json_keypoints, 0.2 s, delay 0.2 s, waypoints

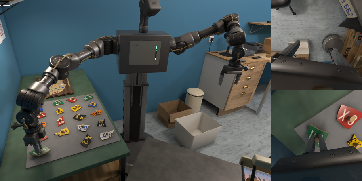R 558 -621 45, 0 0 -100, -100 4 0, 15. L 360 522 256, 0 0 -100, 0 -100 0, 110. Base. Camera 1260 -301 718, -87 19 -46, 19 98 4
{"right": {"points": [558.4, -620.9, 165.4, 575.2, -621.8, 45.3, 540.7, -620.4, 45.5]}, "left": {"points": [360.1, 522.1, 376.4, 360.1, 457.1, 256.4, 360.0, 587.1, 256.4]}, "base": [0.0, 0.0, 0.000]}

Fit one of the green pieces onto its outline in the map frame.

{"right": {"points": [468.8, -641.2, 198.6, 483.2, -642.0, 78.6, 453.8, -640.8, 78.6]}, "left": {"points": [359.2, 523.0, 376.2, 359.2, 458.0, 256.2, 359.2, 588.0, 256.2]}, "base": [0.2, 0.0, 0.001]}
